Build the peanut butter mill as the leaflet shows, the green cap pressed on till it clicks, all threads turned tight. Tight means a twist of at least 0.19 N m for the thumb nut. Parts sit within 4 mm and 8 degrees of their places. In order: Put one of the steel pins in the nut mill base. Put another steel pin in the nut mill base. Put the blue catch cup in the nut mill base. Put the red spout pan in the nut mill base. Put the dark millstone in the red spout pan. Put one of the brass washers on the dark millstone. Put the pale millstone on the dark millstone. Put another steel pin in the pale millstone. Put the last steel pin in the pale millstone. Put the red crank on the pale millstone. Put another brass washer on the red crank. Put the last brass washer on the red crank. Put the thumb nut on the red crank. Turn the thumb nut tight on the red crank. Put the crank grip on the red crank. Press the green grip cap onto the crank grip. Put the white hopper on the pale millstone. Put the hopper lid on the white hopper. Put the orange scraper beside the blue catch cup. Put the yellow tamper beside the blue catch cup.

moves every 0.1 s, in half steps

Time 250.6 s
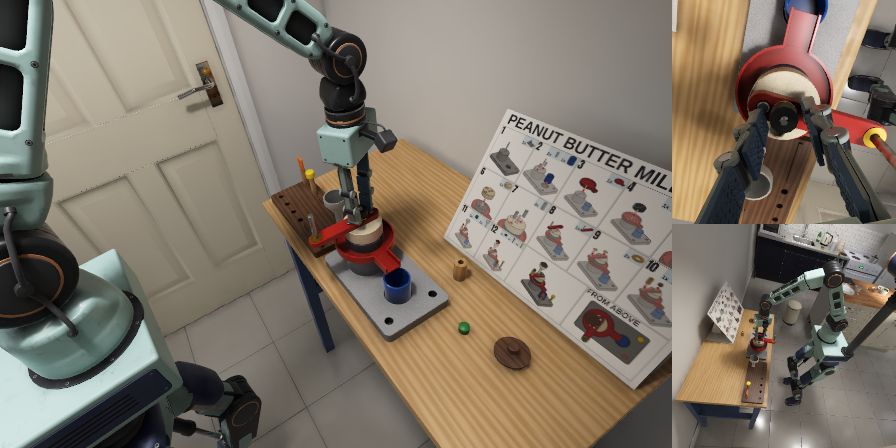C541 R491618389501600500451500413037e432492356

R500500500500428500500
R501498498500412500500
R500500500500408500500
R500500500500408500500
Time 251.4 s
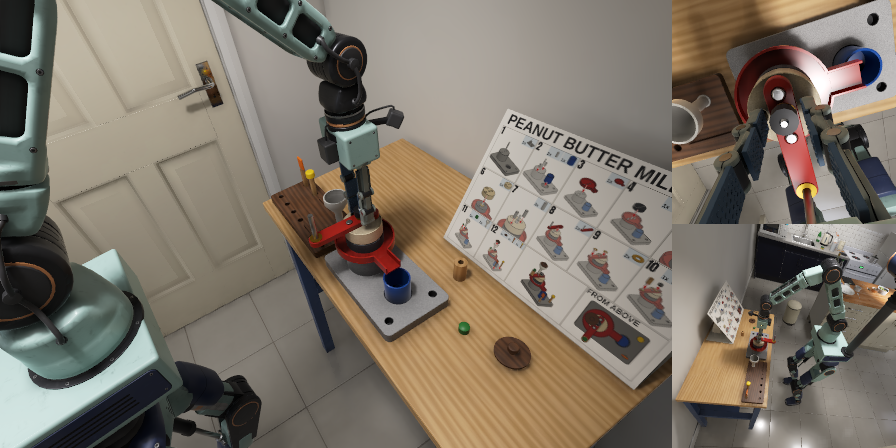C541 R491619389501600500547500412037e437492350

R500512500499500502488
R500506500
hold
hold
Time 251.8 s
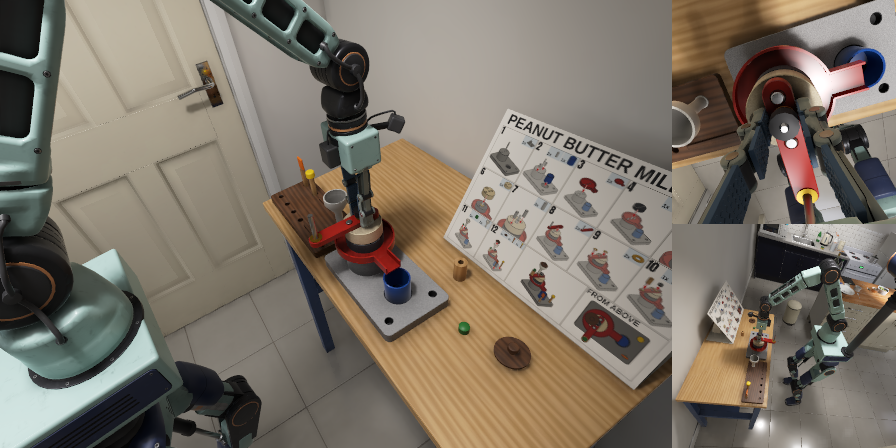C541 R492621389500600500548500412028e438493351

hold
R500502500500500500496
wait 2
R500500500500498500500
R498500499500494500500
hold
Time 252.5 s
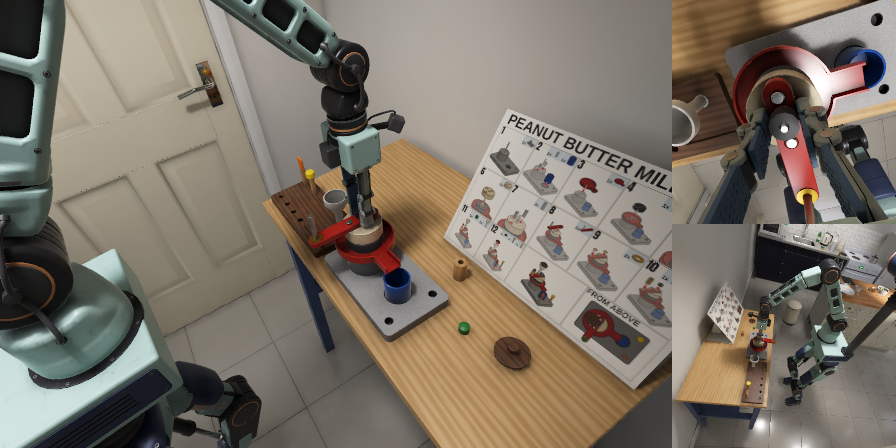C541 R492621389500600500549500413028e438493351

hold
hold
R501500498500498500500
R501500498500496500500
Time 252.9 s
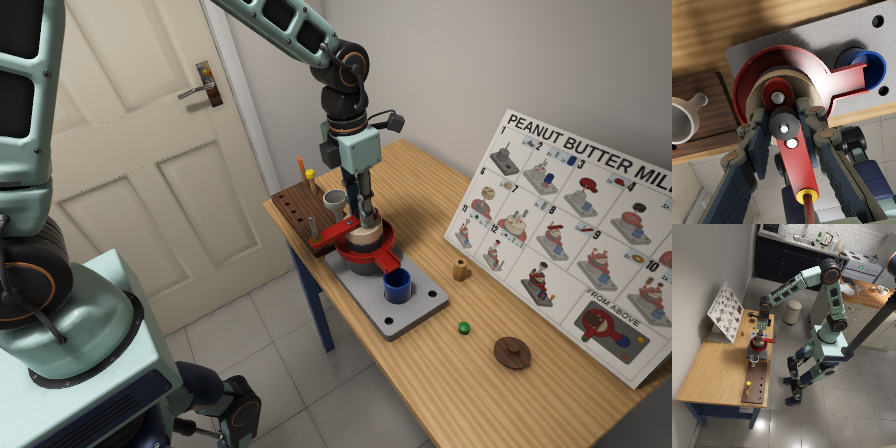C541 R492621389500600500551500414028e438493351

hold
hold
hold
R500500500500500500510
R500500500500500500506
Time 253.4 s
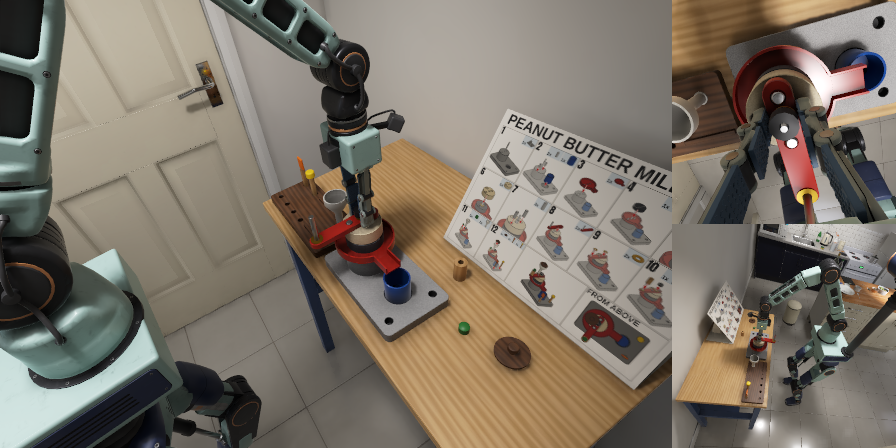C541 R491621389500600500551500414030e438493351

R500500500
hold
R500492500
R500480500
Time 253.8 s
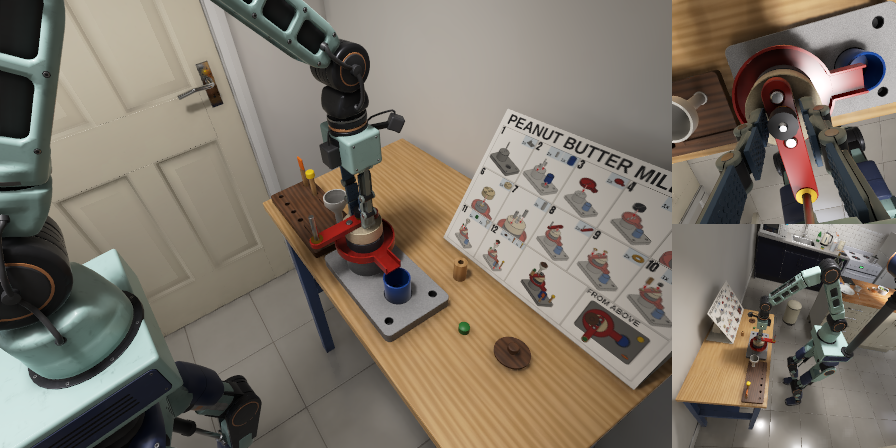C541 R492621389500600500551500414034e438493350

R500478500501500498486
R500488500
hold
hold
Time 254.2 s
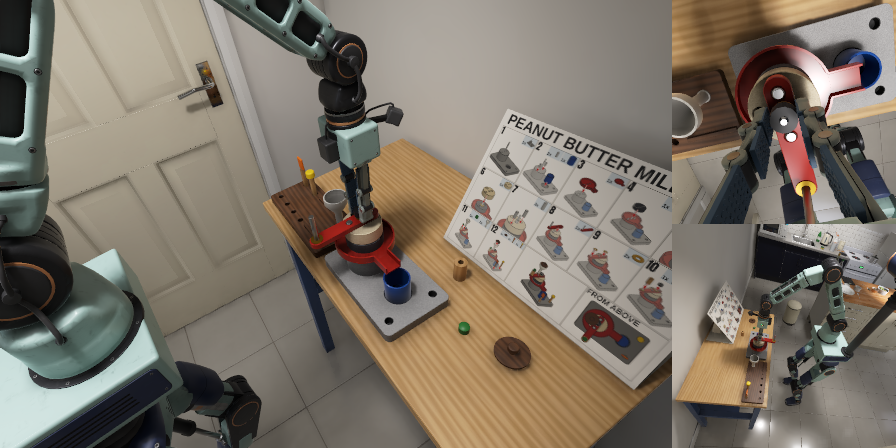C541 R491618389501600501551500414026e436492349

R500496500500526500500
R500498500499574502492
R500498500500596500500
R500498500500586500500
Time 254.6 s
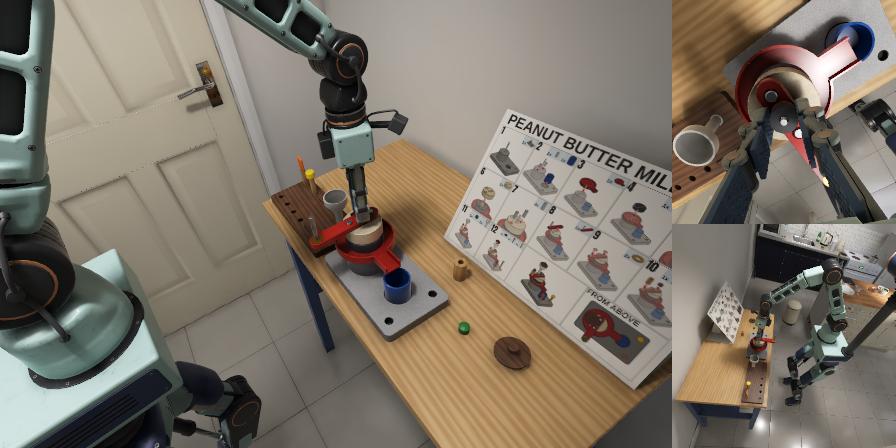C541 R491618389500600500510500401026e434492352

R500498500500570500500
R500496500500564500500
R500496500500556500500
R500496500500540500500
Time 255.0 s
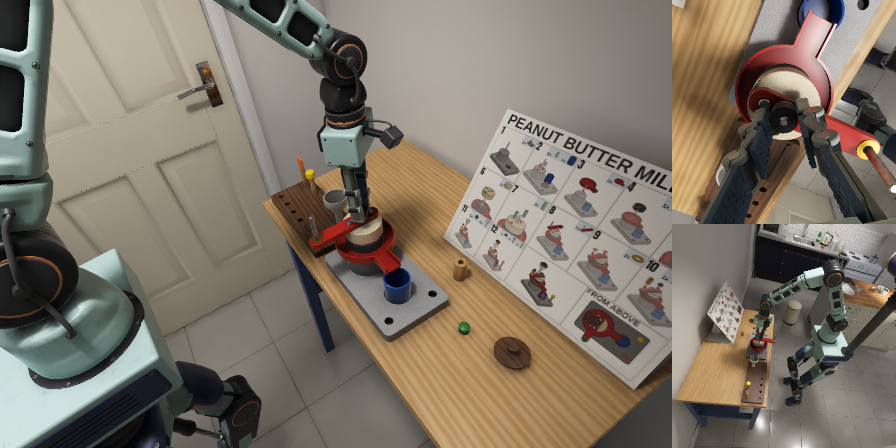C541 R491618389500600500463501407026e432492355

R500500500500486500500
hold
hold
hold
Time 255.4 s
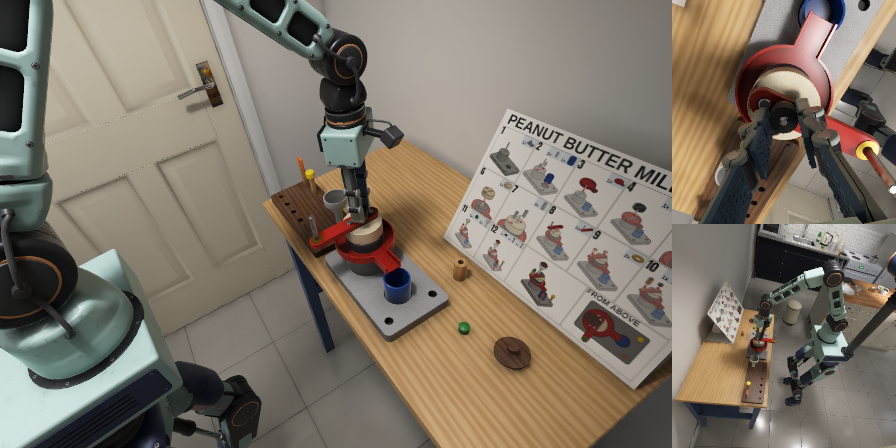C541 R491618389500600500469500405026e433492355

hold
R500500500500548500500
R500500500500590500500
R500500500500570500500
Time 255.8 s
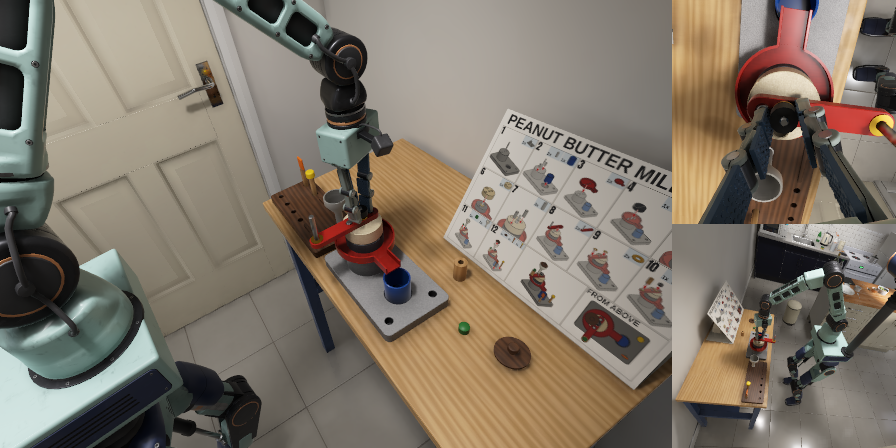C541 R491618389500600500435500424027e431492357

R500498500500528500500
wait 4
R500496500
R500494500
hold
hold
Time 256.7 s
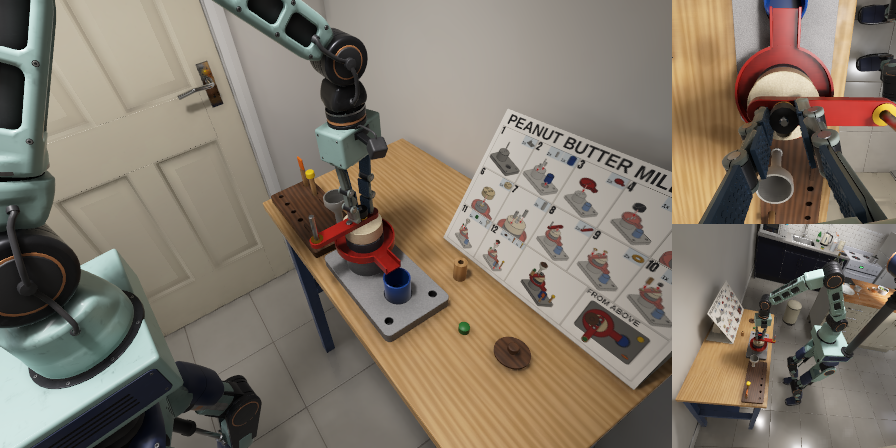C541 R491618389500600500431500427026e431493358

R500494500500550500500
R500494500500590500500
R500494500500568500500
R501494503500526500504
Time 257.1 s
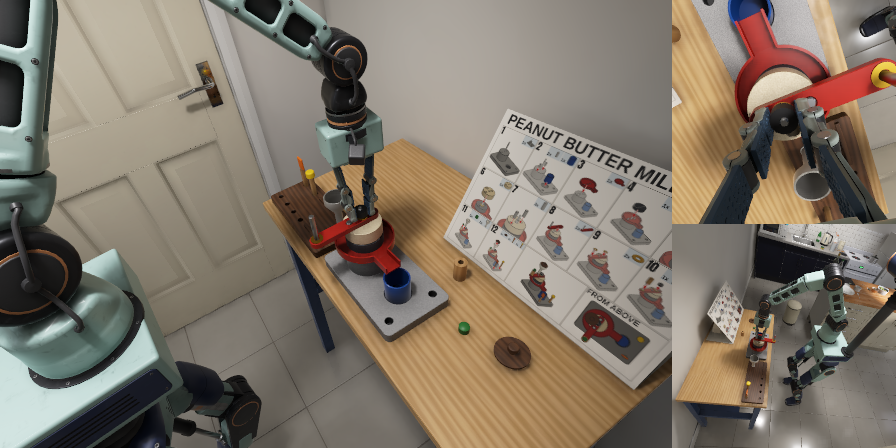C541 R491618389500600500408500462025e429493360

hold
hold
hold
hold
R500494500501502498510
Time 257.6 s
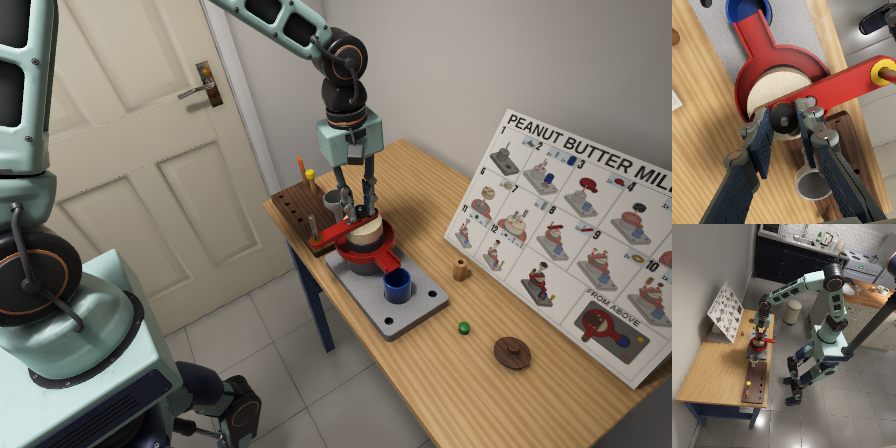C541 R491618389500600500407500463025e429493361

R500494500501502498509
R502494501
hold
R500494500
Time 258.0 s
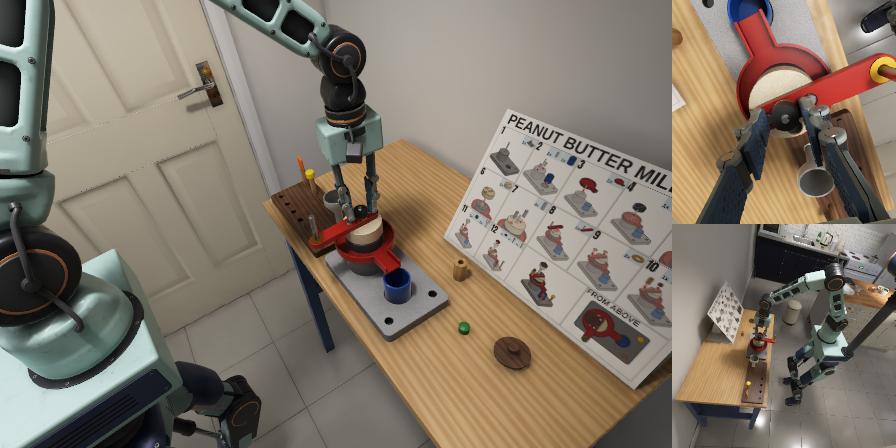C541 R492617389501600501407501464034e428493360

R498480499
R501456498500492500500
R504428497499480502500
R513416496499470502500
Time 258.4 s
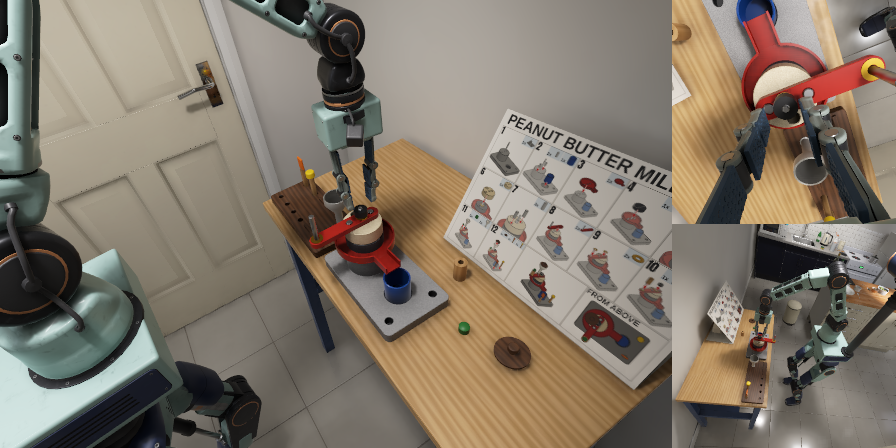C541 R492608389500600500409501458034e426490357

R529418492500464500500
R549444487500458500508
R568480481499456502500
R581520478499452502500
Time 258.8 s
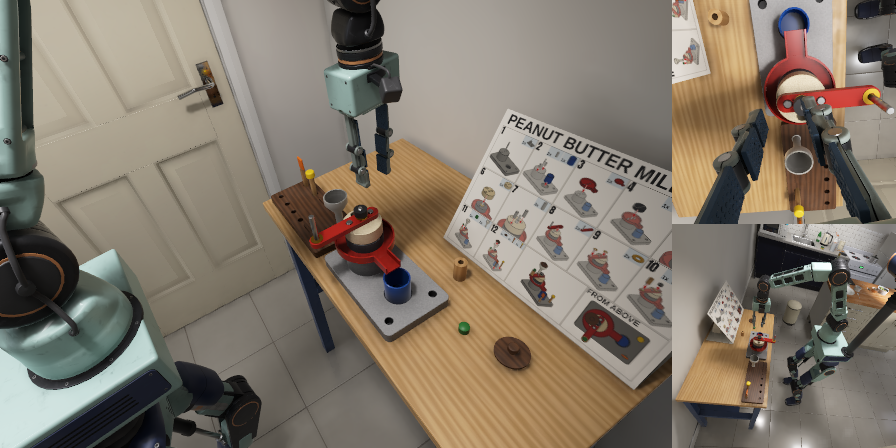C541 R502596386500600500426500433042e429490353

R585548478500446500500
R583564477501442498500
R578570479501440498500
R573574479501440498500
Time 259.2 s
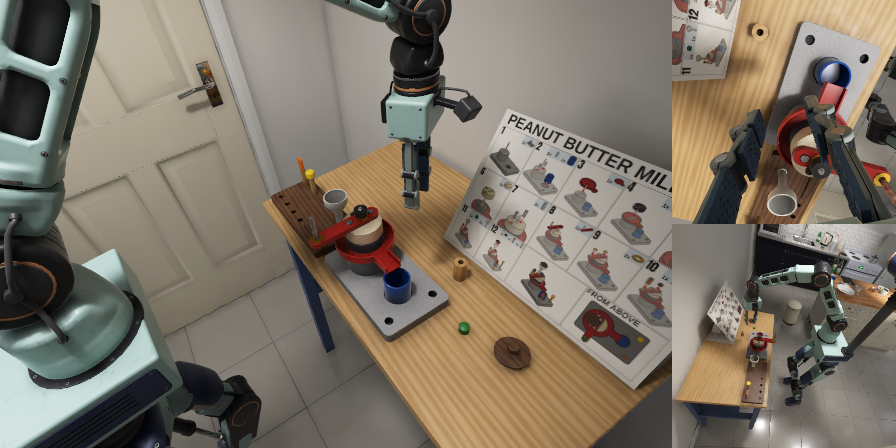C541 R520608382500600500460500408042e446500355

R568578481501442498500
R564584483501444498500
R557588484501448498500
R545586487501456498500
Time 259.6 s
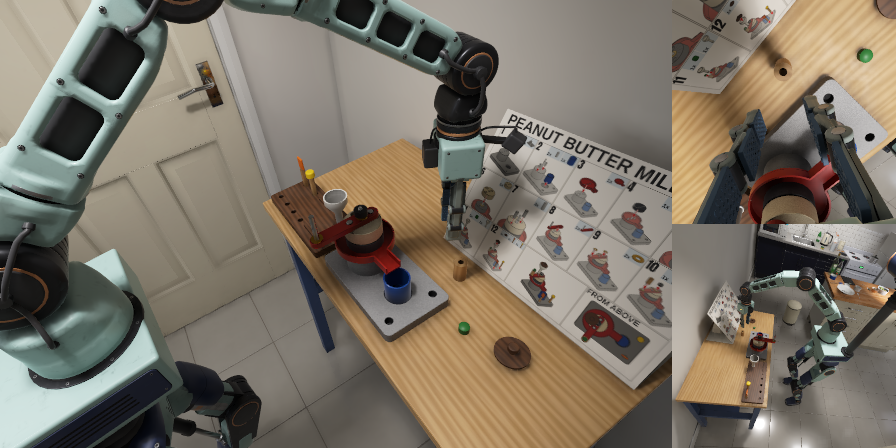C541 R533626378499600500501500400042e461514354

R530576490501468498500
R515558496501478498500
R507538499501486498500
R503520499
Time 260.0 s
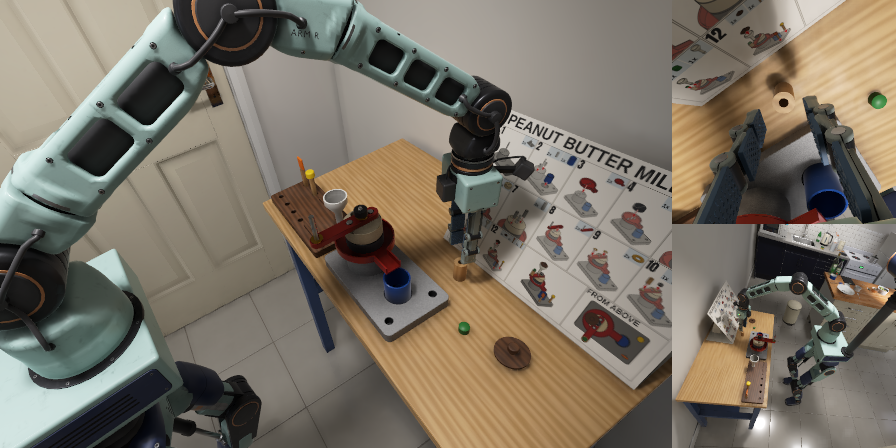C541 R538639377500600500519500402042e467522353

R500508500501498498500
hold
hold
hold
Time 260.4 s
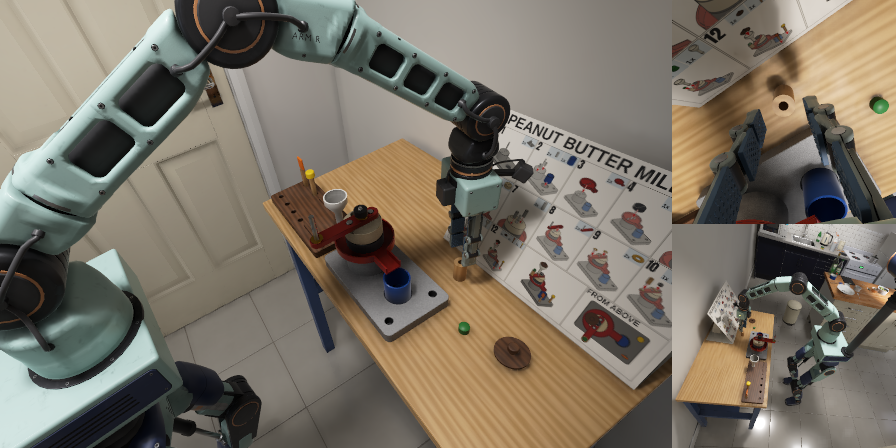C541 R538640377500600501520501402042e468522353

hold
hold
R500502500
R500504500
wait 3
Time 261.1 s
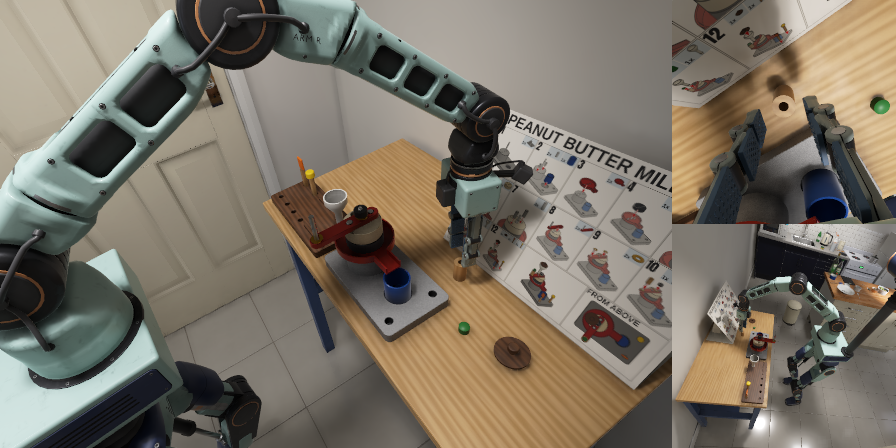C541 R538640377500600501520501402042e468523353

R499514502
R499530502
R499542502
R500544500
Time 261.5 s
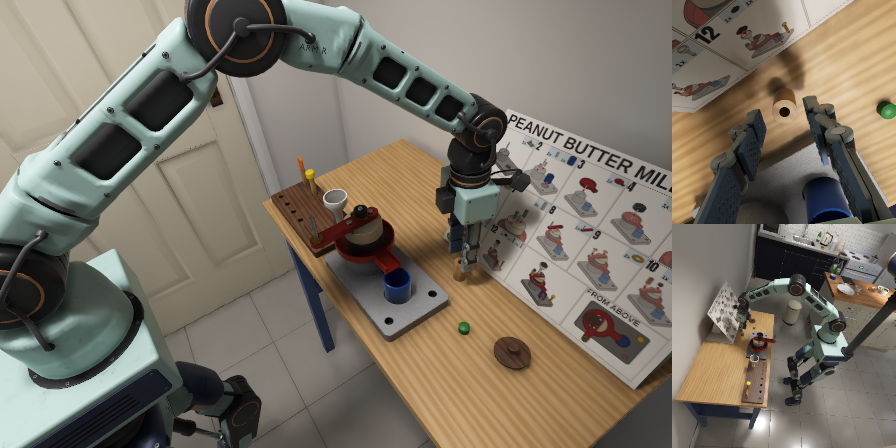C541 R538646377500600501520501402042e469526354

R500536500498500499500
R502522501
R500510500500500500500
hold
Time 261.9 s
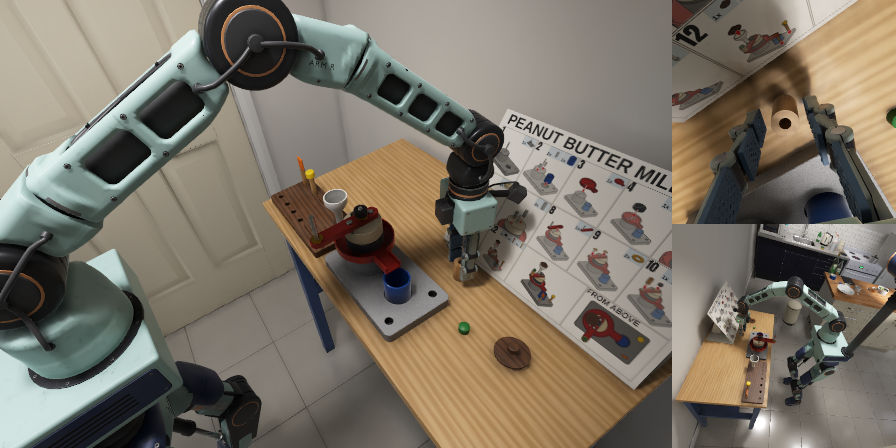C541 R538651377500600500520500402042e471529355

hold
R500500500500500500478
hold
hold
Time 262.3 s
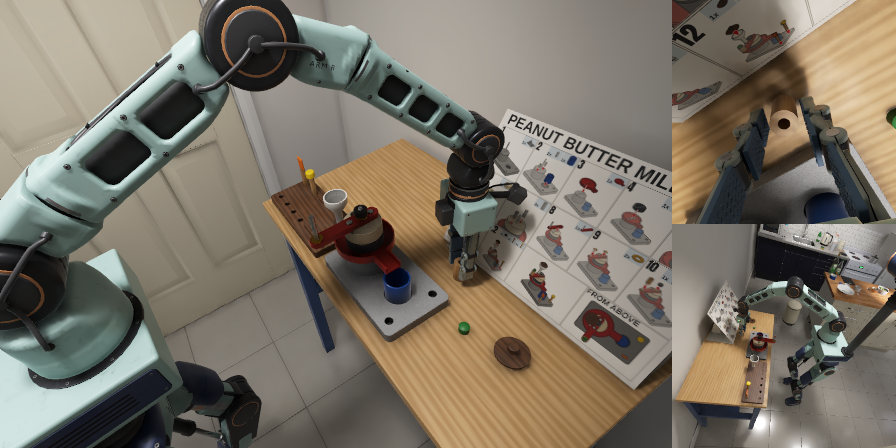C541 R538651377500600500520500402030e471529354

hold
hold
hold
R500500500500500500493
hold
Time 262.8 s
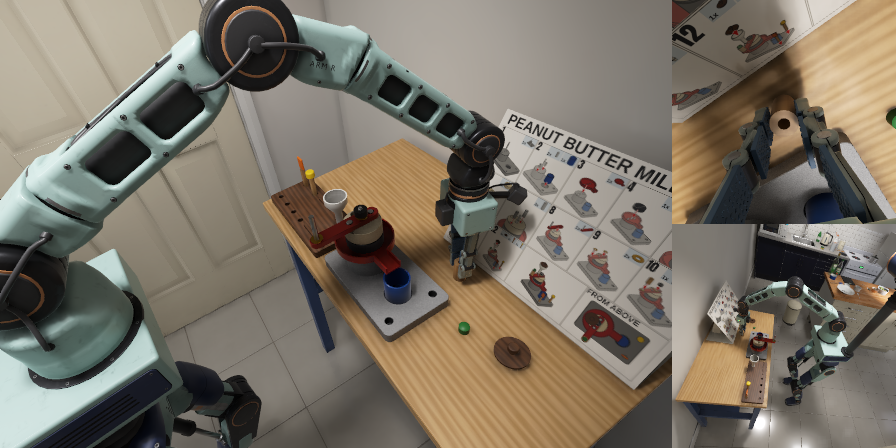C541 R538651377500600500520500402025e471529354

R500500500500500500504
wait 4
R497486501
R493468501
R477444502
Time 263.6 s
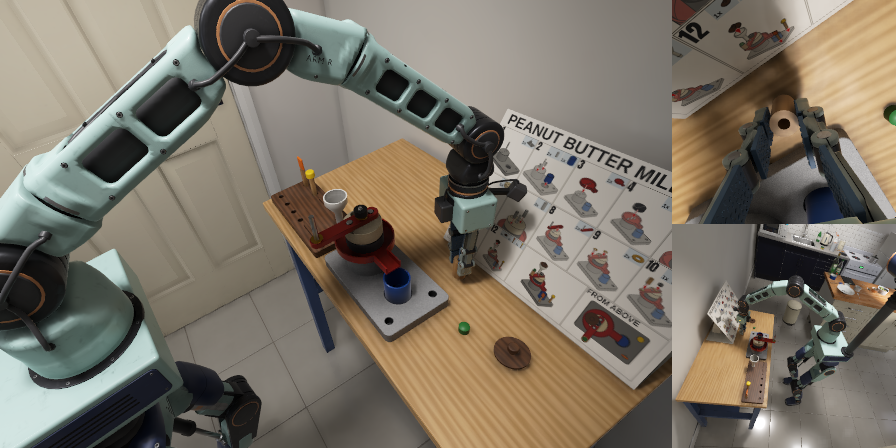C541 R537648377500600500520500402025e469527354

R459428502
R438420502
R426422501
R420426502499498502500
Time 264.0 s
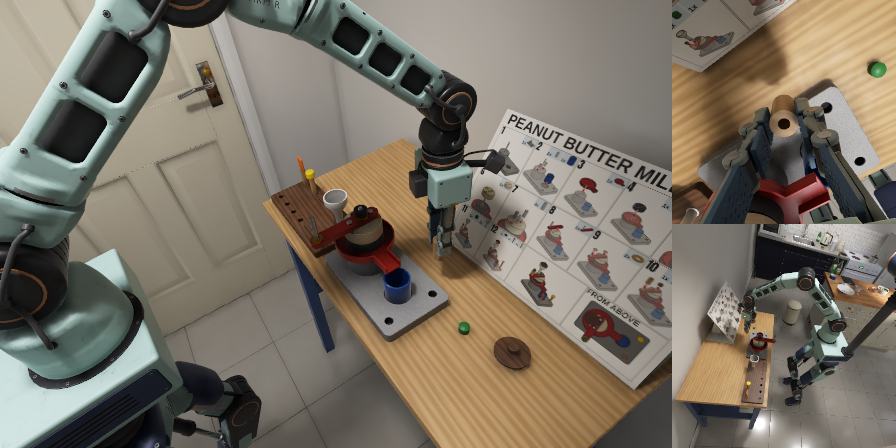C541 R525632377501600501520500402025e458510353

R420430502
R419430501
R417428501
R419428501
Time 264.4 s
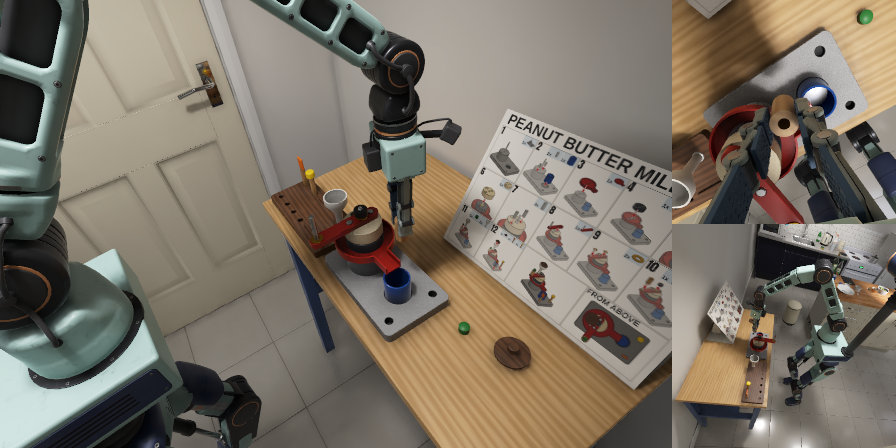C541 R508617377501600500521500402025e442495349

R418430503499498502500
R418430503
R418428503
R420430502
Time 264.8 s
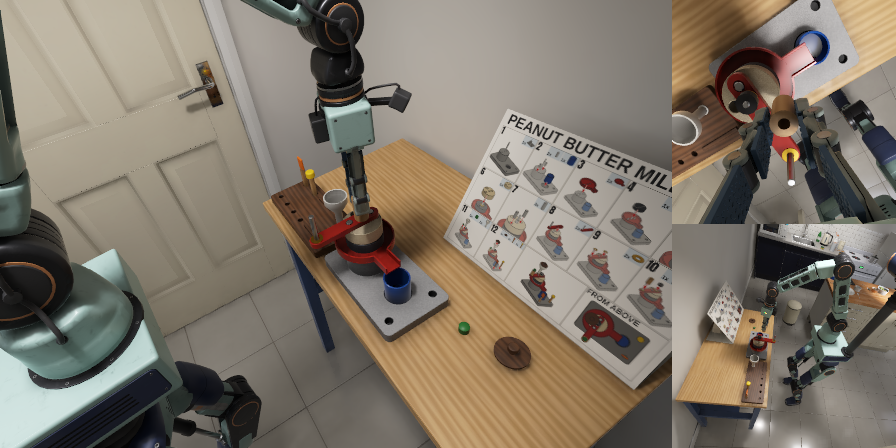C541 R490602378502600500522500402025e425484341

R420434502
R429444502498498504500
R443458502
R463478502
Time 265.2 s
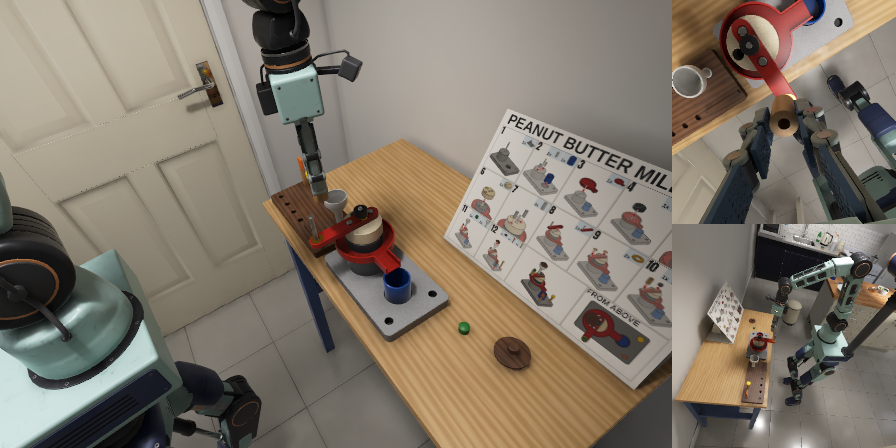C541 R475589378501600500523500403025e411479332

R478492500
hold
R497500501
hold
